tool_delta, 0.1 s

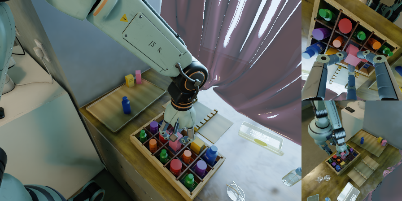R 76 463 322, 0 100 0, -66 0 75, 29, tips 0 -22 146, 20 12 146, -20 11 146. Base. Camera 573, -2 68 73, 100 3 0

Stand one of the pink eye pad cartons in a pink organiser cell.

R500501518500499500485t500501500i496499499m505498499 B500500500
